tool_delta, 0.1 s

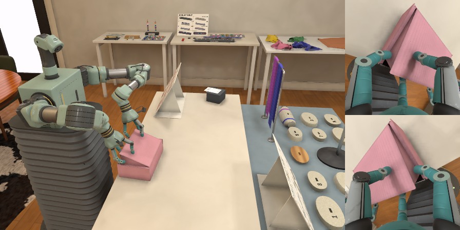R -250 828 1094, 42 90 9, -89 43 -15, 55, tips 0 -36 146, 33 17 146, -30 17 146. L -211 828 1272, 34 90 -26, 74 -43 -52, 54, tips 0 35 146, 32 -17 146, -29 -16 146. Base. Camera 942, -1 48 87, 100 2 0

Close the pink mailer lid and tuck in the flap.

R498507502480500499501t500499500i501501500m499501500 L498493501519500501501t500501500i501499500m499499500
